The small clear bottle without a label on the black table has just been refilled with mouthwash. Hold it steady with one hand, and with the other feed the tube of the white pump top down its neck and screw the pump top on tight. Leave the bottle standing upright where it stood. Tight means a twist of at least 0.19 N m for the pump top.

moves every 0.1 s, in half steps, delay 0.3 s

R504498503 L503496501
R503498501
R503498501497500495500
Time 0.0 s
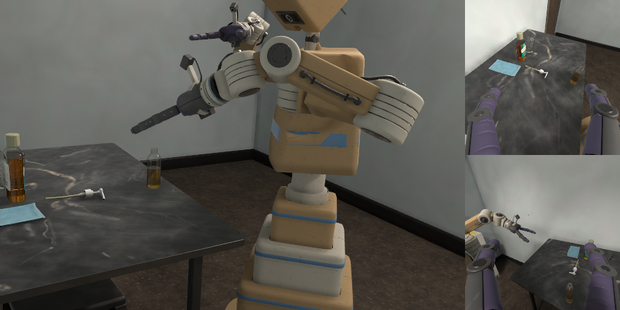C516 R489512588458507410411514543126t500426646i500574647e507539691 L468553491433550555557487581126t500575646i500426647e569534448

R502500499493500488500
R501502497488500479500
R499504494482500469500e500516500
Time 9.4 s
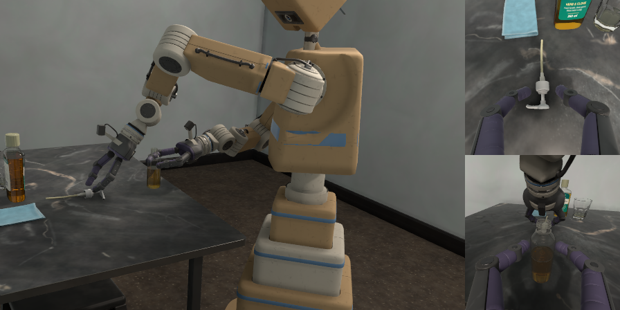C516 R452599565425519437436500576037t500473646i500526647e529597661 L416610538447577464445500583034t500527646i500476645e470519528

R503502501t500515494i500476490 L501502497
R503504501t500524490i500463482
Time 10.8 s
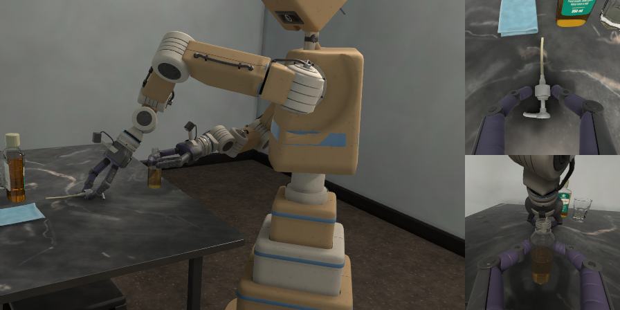C516 R452600565425518437436500576029t500477645i500523646e530597661 L414613537447577464444500583027t500520646i500477646e470523527

Lt500496498i500505498
Lt500491496i500515495
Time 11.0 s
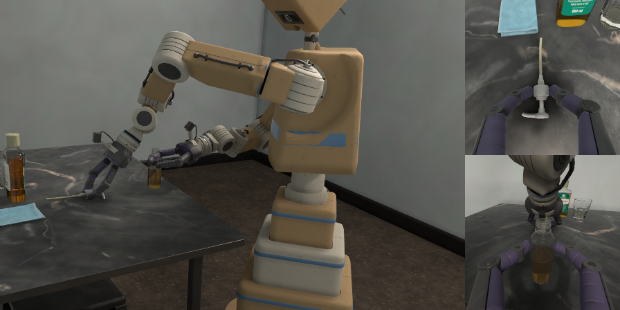C516 R452600565425518437436500576029t500477645i500523646e530597661 L414613537447577464444500583022t500517646i500479646e470523527

Lt500486493i500523490
Lt500485493i500524490
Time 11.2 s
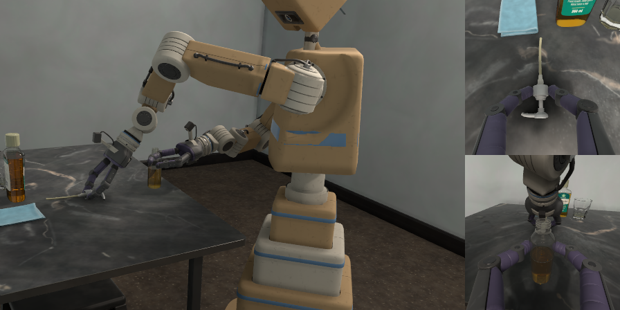C516 R452600565425518437436500576029t500477645i500523646e530597661 L414613537447577464444500583020t500515647i500479647e470523527

L503490501t500484493i500524490
L503476501503500501500
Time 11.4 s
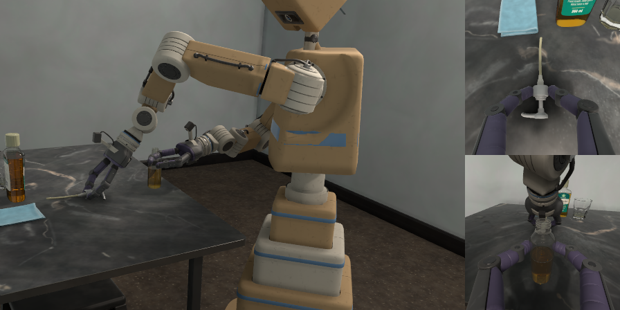C516 R452600565425518437436500576029t500477645i500523646e530597661 L414613537447577464444500583018t500515646i500480646e470523527

L505464502509498504500
L510456506517496509500
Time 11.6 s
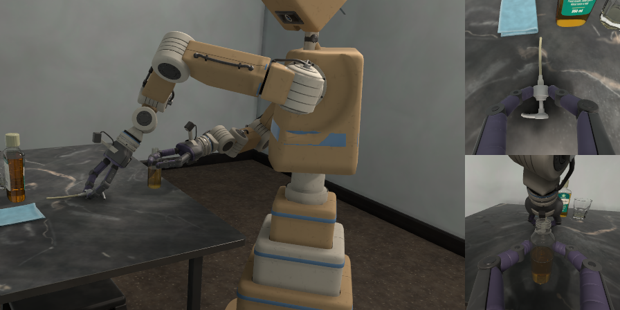C516 R452600565425518437436500576029t500477645i500523646e530597661 L414613537447577464444500583017t500515646i500481646e470523527

L515458510525496511500
L518464513530494513500
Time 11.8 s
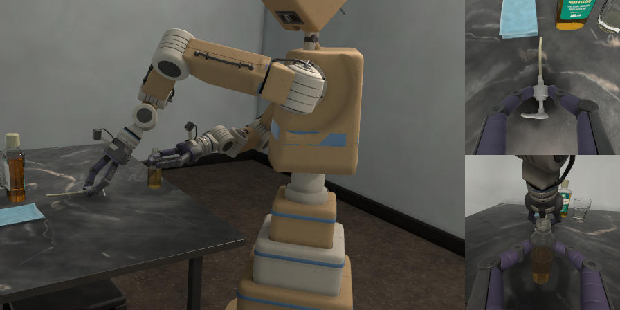C516 R452600565425518437436500576029t500477645i500523646e530597661 L414610537446577466444498583017t500515646i500481646e470522526

L519472514535492513500
L519478514535492510500
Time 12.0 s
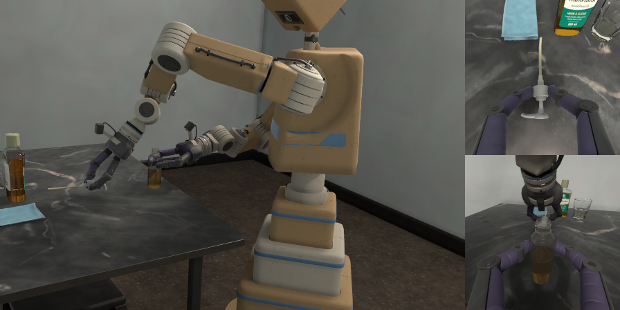C516 R452600565425518437436500576029t500477645i500523646e530597661 L415606538444577470443490582017t500515646i500481646e470518523

L521480513536494507500
L521480513538494506500
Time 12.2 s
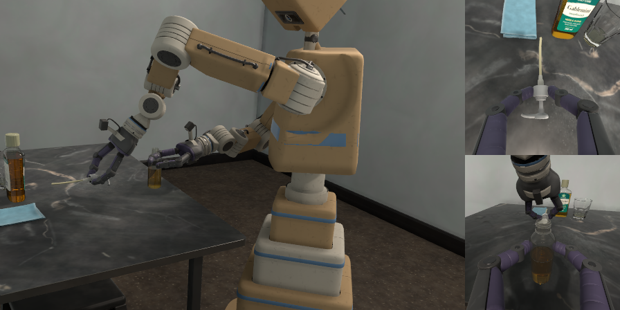C516 R452600565425518437436500576029t500477645i500523646e530597661 L417603539440577478442478578017t500515646i500481646e471515517

L519480514539494504500
R501502502 L519480514538492499500
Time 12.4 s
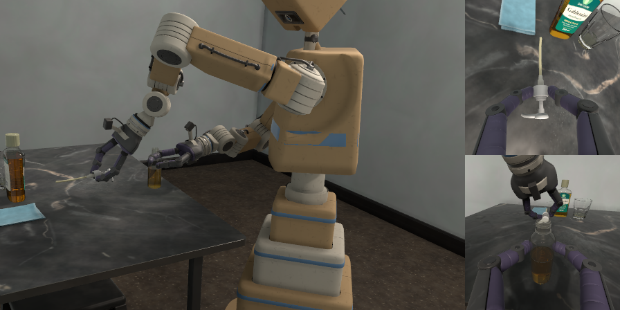C516 R452600565425518437436500576029t500477645i500523646e530597661 L419601541438577487441465573017t500515646i500481646e471513511

L519480514537492497500
L518480513538494495500
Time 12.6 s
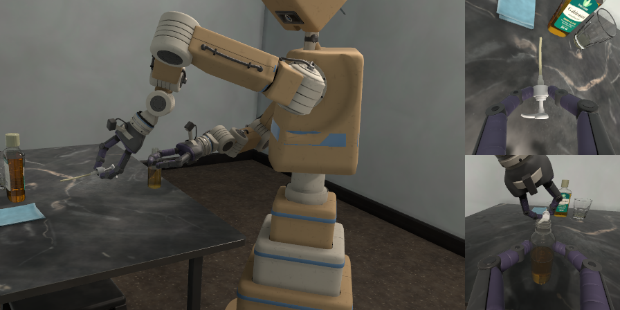C516 R452600565425518437436500576029t500477645i500523646e530597661 L421599543437577496440454566017t500515646i500481646e472512505

L518480513537494493500
L518480513535494489500
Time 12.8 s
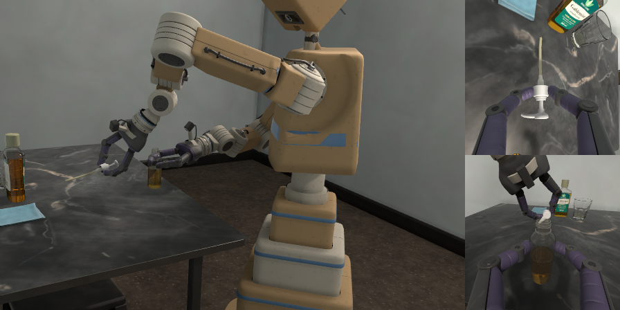C516 R452600565425518437435500576029t500477645i500523646e530597661 L423597544437577505438446557017t500515646i500481646e473512498

L518480515535494485500
L518480515534494483500
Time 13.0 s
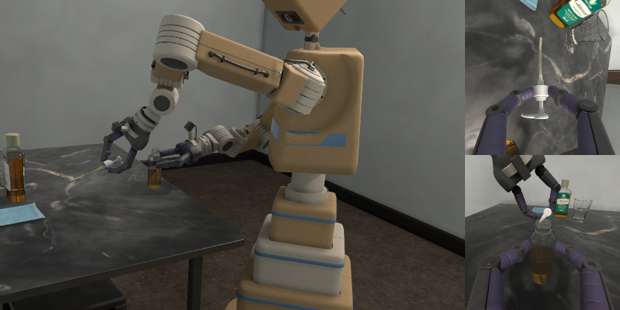C516 R452600565425518436435500576029t500477645i500523646e530597661 L425595546438577515436440547017t500515646i500481646e475513491

L519478514534492483500
L520474516533492482500
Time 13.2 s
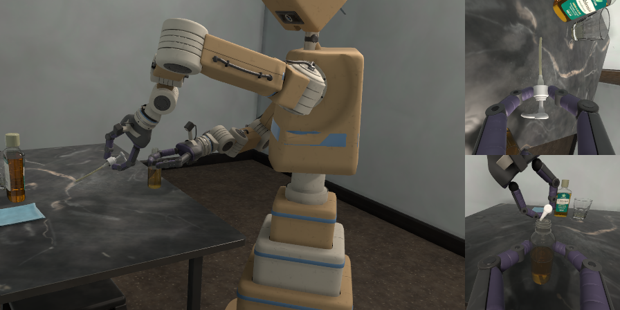C516 R452600565425518437435500576029t500477645i500523646e530597661 L426593547441577523432437537017t500515646i500481646e478515484

L522466515530488481500
L522456515528484480500
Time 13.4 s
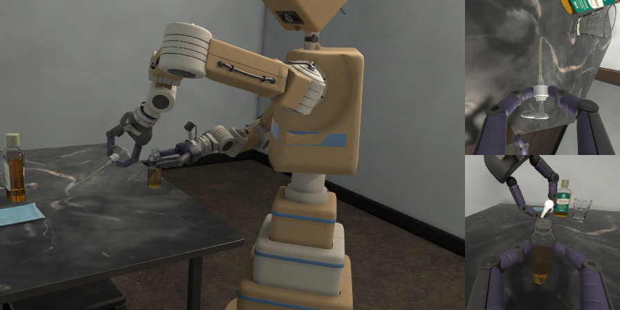C516 R452600565425518437435500576029t500477645i500523646e530597661 L428591549445578531427437527017t500515646i500481646e480516479

L524450514528482480500
L524448514528480480500
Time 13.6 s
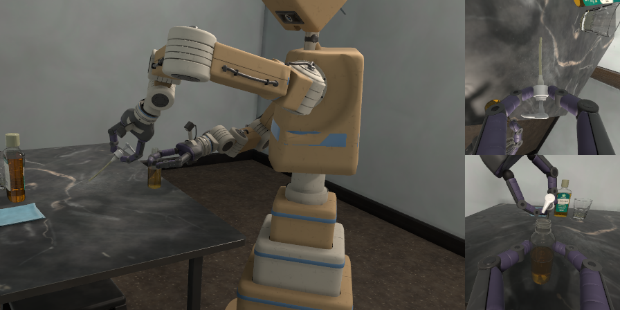C516 R452600565425518437435500576029t500477645i500523646e530597661 L430589551449577539422440517017t500515646i500481646e482518475

L524446514527478478500e516480489
L524446514525480479500
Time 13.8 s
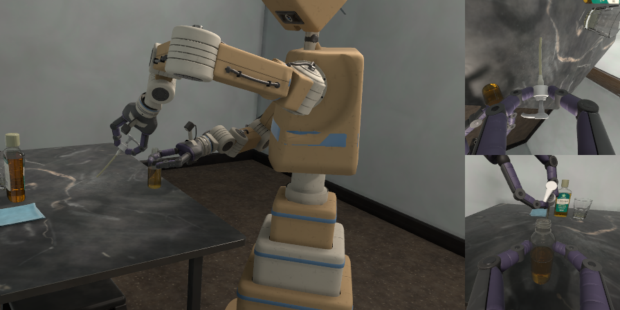C516 R452600565425518437435500576029t500477645i500523646e530597661 L433584552452576543417445506017t500515646i500481646e484517473

L524446514525480479500
L524446514525478479500
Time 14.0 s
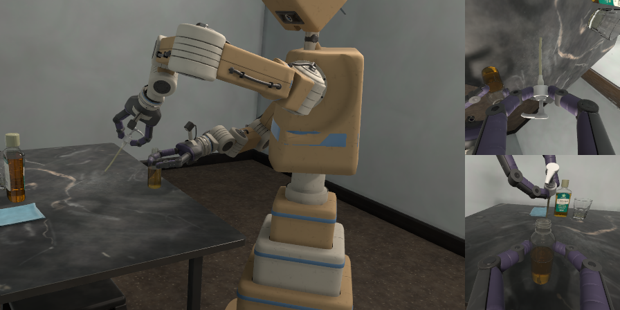C516 R452600565425518437435500576029t500477645i500523646e530597661 L435578554454575548413451493017t500515646i500481646e486516471

L524448514525478479500
L525448516526480481500
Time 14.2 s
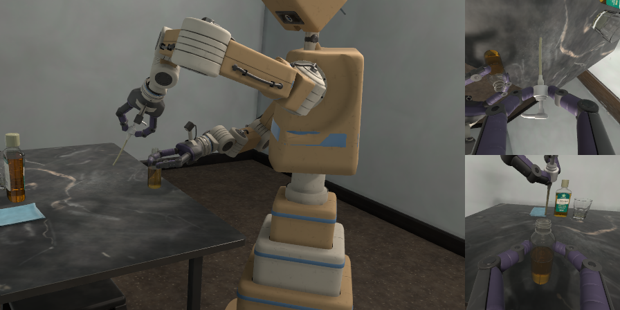C516 R452600565425518437435500576029t500477645i500523646e530597661 L438573555456574551411459482017t500515646i500481646e488514470

L528450517526480481500
L529456516525480479500
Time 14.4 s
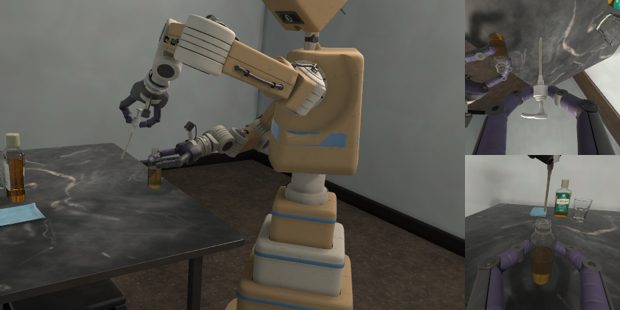C516 R452600565425518437435500576029t500477645i500523646e530597661 L440568557457572554410468471017t500515646i500481646e489513468

L531472519522484481500
L535488522519486485500
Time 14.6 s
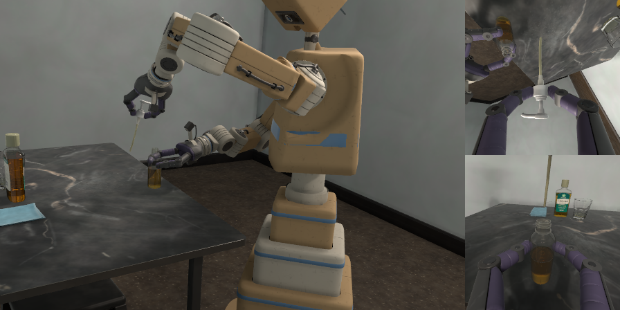C516 R452600565425518437435500576029t500477645i500523646e530597661 L443562558458570558410478462017t500515646i500481646e491512467

L532500521515488489500
L525504516510492494500
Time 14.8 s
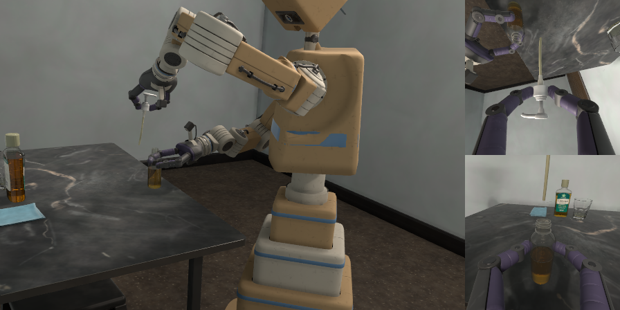C516 R452600565425518437435500576029t500477645i500523646e530597661 L446558560459568561412488454017t500515646i500481646e492511466

L517504509505498497500
hold
